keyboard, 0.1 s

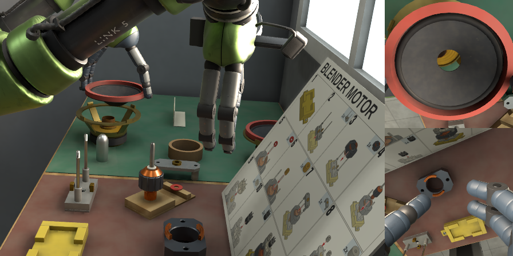R 55 219 585, 4 100 2, -27 3 -96, 36, tips 0 -27 145, 12 26 147, -12 26 147. L -137 311 1048, 1 100 0, 96 -1 -27, 123, tips 0 72 146, 12 -69 147, -12 -69 147. Base. Camera 437, 3 35 94, 100 -7 0

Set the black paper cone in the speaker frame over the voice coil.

L> a1 x15 middle 0 1 0
